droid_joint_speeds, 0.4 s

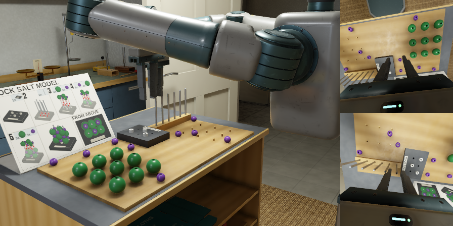R joints 98 22 -98 73 -82 87 -129, 720 -128 178, -1 0 -100, 0 100 0, 36. L joints 105 25 -97 102 -77 86 -104, 581 73 233, 1 0 -100, 0 100 0, 44. Torso joints 749. Base. Camera -219 942 502, 61 -75 -27, -78 -63 -2

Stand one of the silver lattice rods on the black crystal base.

[-0.02, -0.01, -0.07, -0.01, 0.01, -0.08, -0.01, 0.72, -0.13, 0.36, -0.16, 0.63, -0.28, -0.19, 0.27, 0.66, 0.001, 0.000, 0.000, 0.000]
